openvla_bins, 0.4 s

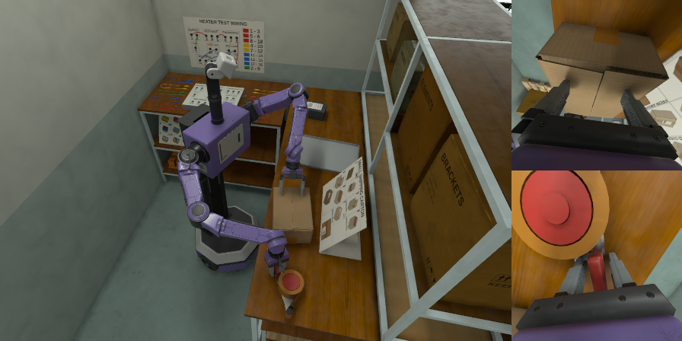R 96 446 1314, 7 80 60, -93 27 -25, 45. L 180 105 1483, -2 96 27, 100 4 -5, 94. Base. Camera 1276, -1 -69 -72

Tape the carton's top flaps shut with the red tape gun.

128 126 126 128 128 128 44 128 128 128 128 128 128 255 128 128 128
